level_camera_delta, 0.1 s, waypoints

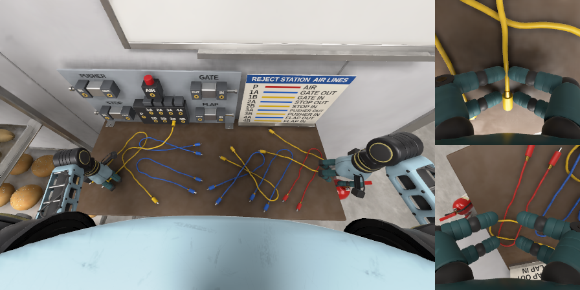R 390 544 164, 0 100 0, -95 0 31, 20, tips 19 -18 109, 19 18 109, -19 18 109, -19 -18 109. L -447 683 199, 0 100 1, 80 1 -60, 2, tips 19 8 109, 19 -10 109, -19 -14 109, -19 15 109. Base. Head 1 62. Camera 675, 0 88 47, 100 0 0

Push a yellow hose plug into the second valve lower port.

R499500501500499500501t500499499i500500500m500500500r500500500 L499504500499499500498t500496499i500506498m500503498r500497498 B500500500 E498498
